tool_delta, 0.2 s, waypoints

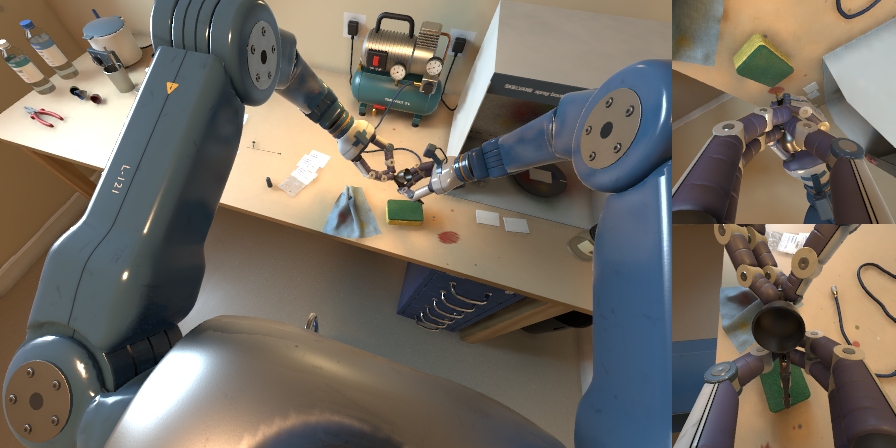R 167 562 434, -61 74 27, 37 -3 93, 1, tips 0 -9 145, 12 9 146, -12 9 145. L 123 529 455, 71 64 -28, 61 -37 70, 0, tips 0 8 144, 12 0 144, -12 -8 147. Camera 676, -1 86 51, 100 1 0

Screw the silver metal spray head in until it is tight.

R500500499500500500499t500532479i500472483m500473485 L500501500500500499500t500481489i500510494m500521490
